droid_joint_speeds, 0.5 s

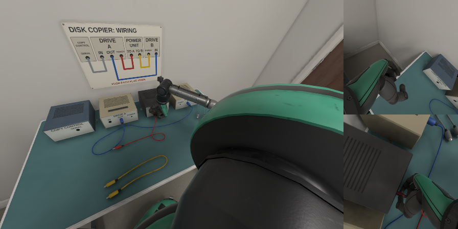R joints 9 61 -8 107 57 -84 145, 470 -381 35, 50 47 -72, -36 -65 -67, 0, tips 17 36 106, 18 56 108, 7 45 62, -11 43 55, -22 42 50. L joints 47 70 -41 118 67 -60 102, 521 203 181, 16 -75 -64, -74 -52 43, 15, tips 17 -25 106, 17 -68 108, 6 -43 74, -10 -40 66, -21 -39 59. Torso joints 258. Base. Head -50 40. Camera 102 -65 513, 42 -58 -70, -76 -65 8

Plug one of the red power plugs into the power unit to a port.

[0.00, 0.00, 0.00, 0.00, 0.00, 0.00, 0.00, 1.00, -0.002, -0.011, 0.008, -0.002, 0.011, 0.008, 0.000, 0.002, 0.001, 0.000, 0.000, 0.000, 0.000, 0.000, 0.000, 0.00, 0.00, 0.00, 0.00, 0.00, 0.00, 0.00, 0.84, 0.000, 0.000, 0.000, 0.000, 0.000, 0.000, 0.000, 0.000, 0.000, 0.000, 0.000, 0.000, 0.000, 0.000, 0.000, 0.000, -0.001, 0.000, -0.001, 0.00, 0.00]
